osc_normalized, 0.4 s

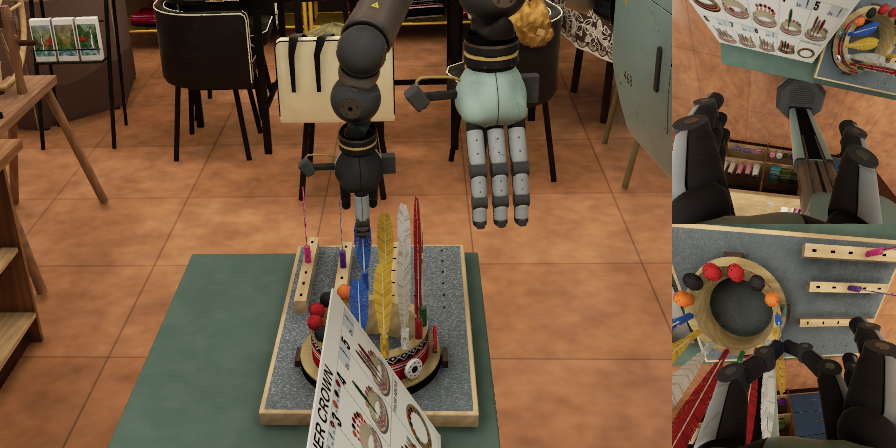R 515 -179 1014, -1 -11 -99, -1 -99 11, 0, tips 0 -8 144, 23 78 144, 0 5 146, -23 79 145. L 387 215 1258, 0 0 -100, 0 -100 0, 126, tips 0 76 145, 23 -74 147, 0 -74 147, -23 -74 147. Base. Camera 589 1218 1727, -2 -89 -45, -100 5 -5

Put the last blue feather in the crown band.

[0.000, -0.002, -0.027, 0.000, 0.000, 0.000, 1.00, 0.000, 0.000, 0.000, 0.000, 0.000, 0.000, 0.000, 0.000, 0.000, 0.000, 0.000, 0.000, 0.000, 0.000, 0.000, 0.000, 0.000, 0.000, -1.00, 0.000, 0.000, 0.000, 0.000, 0.000, 0.000, 0.000, 0.000, 0.000, 0.000, 0.000, 0.000, 0.000, 0.000, 0.000]
